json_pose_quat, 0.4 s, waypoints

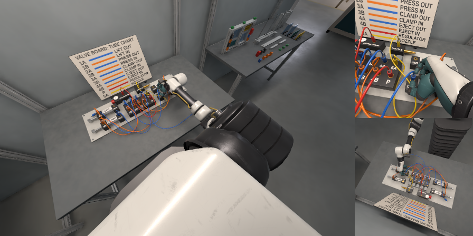R 529 -360 53, 16 44 -88, 94 -34 0, 11, tips 17 29 107, 17 66 108, 6 43 74, -10 40 66, -21 39 59. Base. Head -45 60. Camera 40 -52 695, 35 -35 -87, -71 -71 0
{"arm": {"position": [0.529, -0.360, 0.053], "rotation": [0.141, -0.794, -0.558, -0.197], "gripper": 0.011, "thumb": [0.017, 0.029, 0.107], "index": [0.017, 0.066, 0.108], "middle": [0.006, 0.043, 0.074], "ring": [-0.010, 0.040, 0.066], "little": [-0.021, 0.039, 0.059]}, "base": [0.000, 0.000, 0.000], "head": [-0.784, 1.047]}

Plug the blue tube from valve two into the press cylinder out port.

{"arm": {"position": [0.530, -0.359, 0.065], "rotation": [0.078, -0.811, -0.570, -0.108], "gripper": 0.010, "index": [0.017, 0.065, 0.108], "little": [-0.021, 0.039, 0.060]}}
